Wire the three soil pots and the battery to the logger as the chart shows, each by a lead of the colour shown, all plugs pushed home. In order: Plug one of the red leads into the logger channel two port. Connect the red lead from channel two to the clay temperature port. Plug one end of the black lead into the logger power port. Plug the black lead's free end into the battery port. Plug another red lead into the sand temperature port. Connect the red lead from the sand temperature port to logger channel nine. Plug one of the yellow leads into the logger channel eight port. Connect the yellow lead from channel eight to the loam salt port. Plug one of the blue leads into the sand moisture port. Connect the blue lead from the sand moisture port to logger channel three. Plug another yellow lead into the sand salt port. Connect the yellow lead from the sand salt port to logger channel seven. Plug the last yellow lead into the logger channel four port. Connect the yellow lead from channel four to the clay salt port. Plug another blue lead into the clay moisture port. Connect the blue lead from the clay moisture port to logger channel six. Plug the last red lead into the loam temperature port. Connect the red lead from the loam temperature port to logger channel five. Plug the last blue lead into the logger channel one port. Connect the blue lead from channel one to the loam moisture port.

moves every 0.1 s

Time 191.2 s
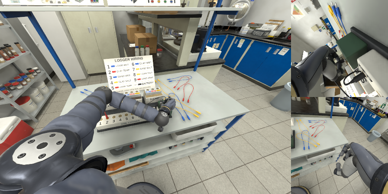C541 R623567290470594517550500587015t517526606i517568608m506544574r491540566l478539560e633573198 L533617374475523594403488477000t517464606i519444607m506455563r490457556l478458551e448579342 E531542

L497507503
L496507506
L496508507
L497507505
hold
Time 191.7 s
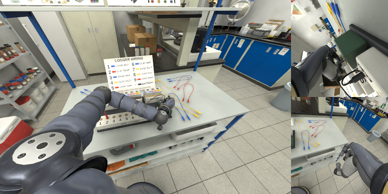C541 R623567290470594517550500587015t517526606i517568608m506544574r491540566l478539560e633573199 L532618376475523594403488477000t516464606i519444607m506455563r490457556l478458551e447579342 E531542

L498501501499500501500
L498495500
L498489500497500498500
L498482500494500495500
L499480498491500493500
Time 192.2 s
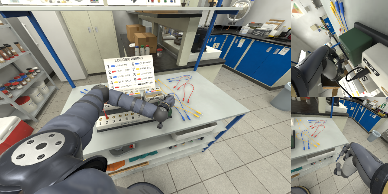C541 R623567290470594517550500587015t517526606i517568608m506544574r491540566l478539560e633573198 L531614375475530592403490477000t518465606i519445607m506455563r490457556l478458551e444577342 E531542

L500482497490499492500
L499486498491499493500
L500489500492500494500e493491501
L500492500494500496500e495492501
L499495499497499497500e498497500
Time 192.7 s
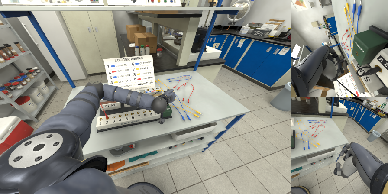C541 R623567290470594517550500587015t517526606i517568608m506544574r491540566l478539560e633573198 L532607374479547586403498478000t518465606i519445607m506455563r490457556l478458551e440572342 E531542

hold
L500500500500500500500
hold
hold
hold
L501505499504500501500
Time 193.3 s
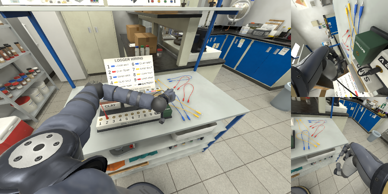C541 R623567290471594517550500587015t517526606i517568608m506544574r491540566l478539560e633573198 L531607374479547586403499477000t518465606i519445607m506455563r490457556l478458551e440572342 E531542

L501511498508500502500
L501515497511500502500
L502516497513500502500
L502514498512500502500
L501511498509500502500
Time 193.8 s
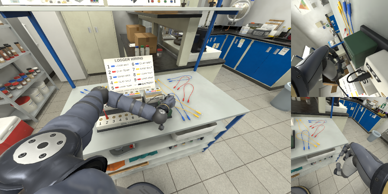C541 R623567290471594517550500587015t517526606i517568608m506544574r491540566l478539560e633573198 L532614373478527594403500477000t518465606i519445607m506455563r490457556l478458551e444579341 E531542

L500506498505500501500
hold
L500500500
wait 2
L500504500500500501500
L500507500
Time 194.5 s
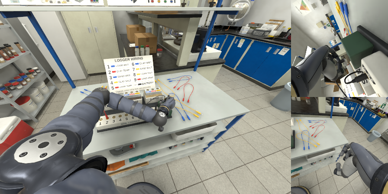C541 R623567290470594517550500587015t517526606i517568608m506544574r491540566l478539560e633573198 L532615373478524594403500477000t518465606i519445607m506455563r490457556l478458551e445581341 E531542

L500506500500499501500
L500504500
L500503500
L499503500
L499504500
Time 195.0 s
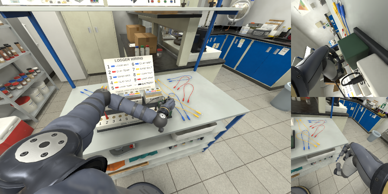C541 R623567290470594517550500587015t517526606i517568608m506544574r491540566l478539560e633573198 L533617373477524594403499476000t518465606i519445607m506455563r490457556l478458551e446582341 E531542

L499505500
L500504497
L501504495e503499501
hold
L500505497
